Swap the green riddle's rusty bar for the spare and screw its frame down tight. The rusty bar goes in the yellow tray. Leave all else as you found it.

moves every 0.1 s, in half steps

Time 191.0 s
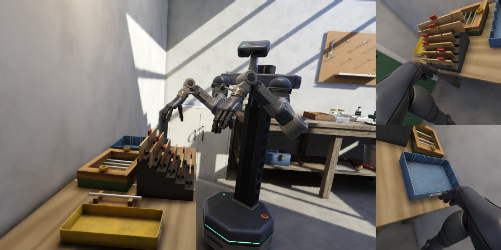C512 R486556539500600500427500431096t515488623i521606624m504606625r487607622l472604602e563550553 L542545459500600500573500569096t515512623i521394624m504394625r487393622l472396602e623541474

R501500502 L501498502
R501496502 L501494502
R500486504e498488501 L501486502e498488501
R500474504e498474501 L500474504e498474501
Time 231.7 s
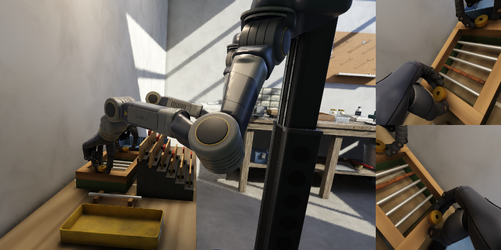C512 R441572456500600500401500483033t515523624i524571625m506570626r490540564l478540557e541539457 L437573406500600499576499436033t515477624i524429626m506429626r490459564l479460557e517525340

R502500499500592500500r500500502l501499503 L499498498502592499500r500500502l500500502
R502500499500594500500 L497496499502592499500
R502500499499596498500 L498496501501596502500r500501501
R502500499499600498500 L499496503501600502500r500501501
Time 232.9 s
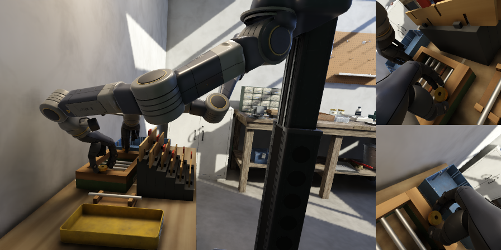C512 R441572455499600500467500594033t515523624i524571625m506570626r490540566l479539559e529522441 L436572406500600500449500414033t515477624i524429625m506429626r490460566l479461560e488508355

Rt500504500i499497500m501496500 Lt500497500i500502500m500504500
Rt500505500i499495500m501494500 L501498502t500495500i500510500m500506500
R500498500t500505500i500495500m500494500 L500498500
R500498500t500505500i500495500m500494500 L502498499498498501500t500496500i500504500m500506500
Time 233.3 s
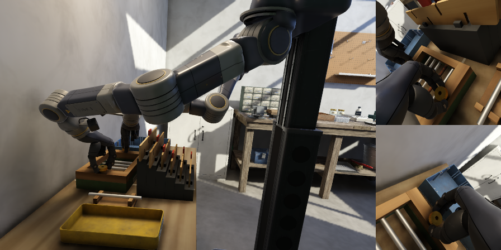C512 R441572455500600500467500594025t515527625i524567626m506566626r490540566l479539559e529522441 L436572406500600500449500414024t515473624i525435626m506434626r490460566l479461560e488508356

R501498502500498500500t500502500i500499500m500498499 Lt500498499i499501499m500502499
Rt501508498i499497499m500496498r500501499l500501499 Lt501492498i498504499m500503498r500500498l500499498
R503500501500494500500t502513496i499495498m500494497r500500497l501500497 L502500499500494500500t501490498i499505499m500504498r500500497l500500497
R503500501500468500500t502515496i499494498m500493497l501500497e525514501 L503500501500468500500t501491498r500500497l501500497
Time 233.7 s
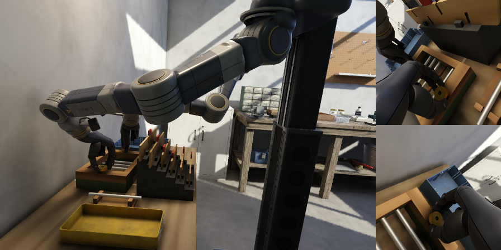C512 R440572455500600500466500594023t515528625i523566625m506565626r490540565l479539559e529523441 L436572406500600500450500413023t515472624i524434626m506435625r490460565l479461558e488508355

R503498501500436500500t501515496i499493498m499492497r500500497l501500497 L503498501500436500500i499507498m500505498r500500497l501500497
R503498501500412500500r500500497l501500497 L504498500500412500500t501490498m500506498r500500497e569536436
R503500501500402500500m500492497r500500497 L504500500498402501500t501489497i498508498r500500497l500500498
R503498501500402500500r500500497l500500498 L504500500498402501500t502488497m500507498r500500497l500500498
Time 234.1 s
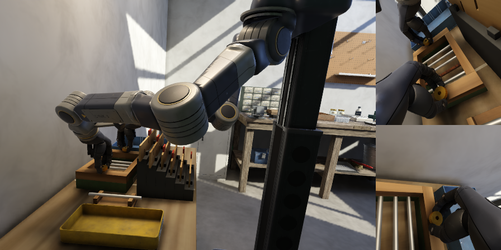C512 R441573455500600500418501557021t516529624i523566625m506564625r490540561l480539554e541532445 L436572405500600499509499400022t514471624i524435625m506435625r490460561l479461555e502515342

R504498503500406500500 L503500501501406502500l500499498
R504498503498410501500r500501497l500501498 L503500501501410502500r500499497l500499498e552524480
R504498500498412501500 L504500500500414500500l500499498
R504498500500412500500 L505500502500414500500
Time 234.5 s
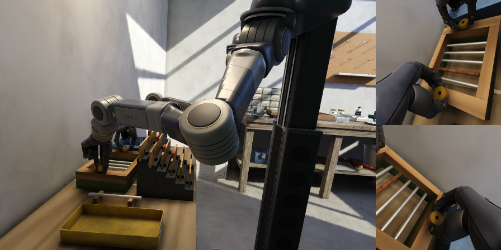C512 R441572456500600500400500500021t516529624i523566625m506564625r490540558l479540552e542538455 L436572405500600500565500424022t515471624i524434626m506435625r490460558l479460552e514522338

R504500500500410500500t499514496i499492498r500501499l500501499 L504500503500410500500r499499499l500499499
R504500500498406501500e441486519 L503498501500406500500
R504498500497402499500 L503498501498400501500
R504498500499398498500r499501499l500501499 L503500501497396499500r500498499
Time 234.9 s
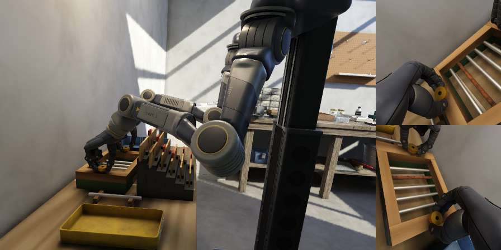C512 R441572456500600500430500429021t515529624i523565625m506564625r490541557l479541551e530536460 L436572405500600500600500492022t515472624i524435626m506436625r490459557l478459551e520533349

R503498501500396500500 L503500501497396499500e458520575
R503498501498394501500 L503500501498396501500
R503498501498396501500 L503500501498396501500e433488574
R503498501500398500500 L503500501499396498500
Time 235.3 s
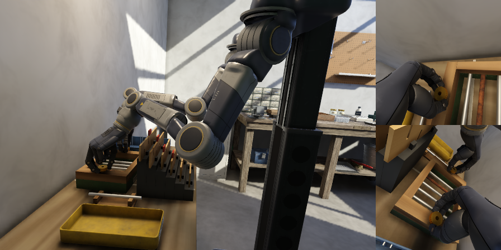C512 R441572455500600500502500400021t515528624i523565625m506564625r490542556l478542551e510527468 L436572405499600500576500565022t515472624i524435625m506436625r490457556l478459551e510535365

R504498500500406500500 L503498501499404498500
R504498500500420500500 L503498501499418498500
R504498500500452500500 L504498503499450498500
hold
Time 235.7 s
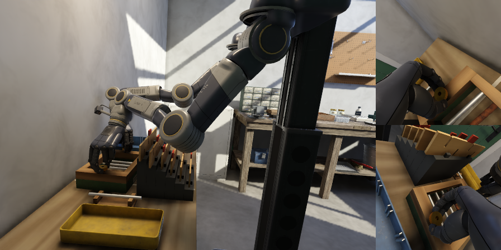C512 R441572455500600500554500416021t515529624i523565625m506564625r490542556l478542551e497514475 L436572406499600500530500595022t514473624i523436625m506436625r490457556l478459551e501531378

Lt503489497i500505498m500504498
Lt503490497i500504498m500503498
Lt502491498
L503498501i499504499
hold
L504496498
hold
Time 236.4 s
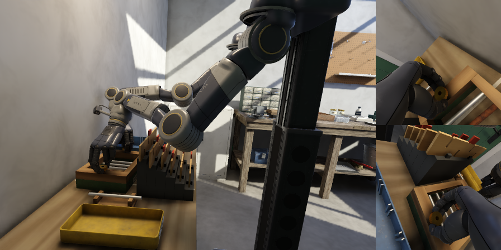C512 R441572455500600500556500417021t515528624i523565625m506564625r490542556l478542551e497514475 L436572406500600500528500596023t515472624i524435625m506435625r490457556l478459551e500531378

hold
R504498503t500511497i499495499m500494498r500501500 Lt501493498i499504499m500502499
R502498504500506500500t500504499i500498499m500498499 L502498499500506500500t500498500i500501500m500501500
R501498502500536500500t500499500i500501500m500501500r500499500 L502498499500534500500t500501500i500499500m500499500e511506471
R503498501500568500500t500497500i500502500m500502500r500499500e548554471 L502498499500568500500t500502500i500498500m500498500
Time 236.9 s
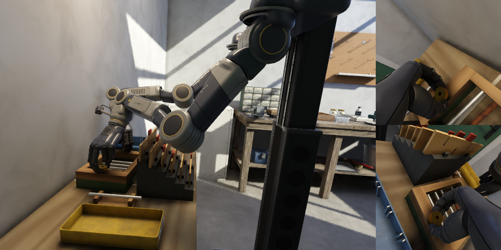C512 R440572456501600500546500411023t515528624i524567625m506566626r490542556l478542551e500517474 L436572405500600500538500592024t515474625i524435625m506435625r490457556l478459551e502532375

R503498501501588502500t500496500i500502500m500502500 L504498500500590500500t500503500i500496500m500496500
R504500500500598500500t500496500i500504500m500503500 L504498500500598500500t500503500i500496500m500496500e560518430
R504500500500602500500i500503500 L504500500500602500500m500497500r500500501l500500501
R503498501500604500500i500501500m500503500r500499502l501498502 L503500501500604500500t500501500m500498500r500503503l500500503e558502431
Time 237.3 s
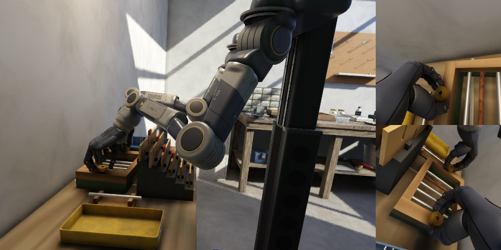C512 R441572455500600500485500401031t514524624i524570625m506569626r490541556l478542550e517531465 L437572405501600500585500552031t515477624i524431625m506431625r490457556l478459551e514536360

R503498501500604500500r500499506l500498505 L501498502500604500500r500502506l500501503
R501498502500602500500r500500505l500499504e584530472 L502498499501602502500r500500504l501502505e524472429
R501498502500600500500r500500503l500499506 L502498499501600502500r500500503l500501503
R502498499500596500500t501500500r500500502 L501500497502596499500r500500502l500500503
